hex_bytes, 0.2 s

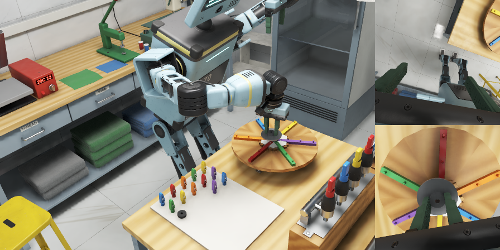R 245 867 1199, 0 100 0, -87 0 50, 26. L 332 623 1642, 0 100 0, -62 0 -79, 110. Base. Camera 1023, -5 56 83, 100 8 0

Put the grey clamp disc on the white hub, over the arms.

7007FB835800800800FFF800800800800800800000800800800
